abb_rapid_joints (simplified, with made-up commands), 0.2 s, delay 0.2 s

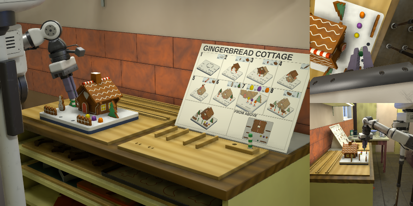R joints -84 86 68 131 72 95 21, 581 71 967, 9 -25 -96, -94 -34 0, 10. Torso joints 588. Base. Camera -602 -1051 1360, 80 54 -26, 55 -83 -2
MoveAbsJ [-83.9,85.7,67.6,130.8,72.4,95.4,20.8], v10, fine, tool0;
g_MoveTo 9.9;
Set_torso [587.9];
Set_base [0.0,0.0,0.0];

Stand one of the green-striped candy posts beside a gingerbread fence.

MoveAbsJ [-91.3,81.4,71.4,129.1,76.5,97.2,31.0], v150, fine, tool0;
g_MoveTo 6.5;
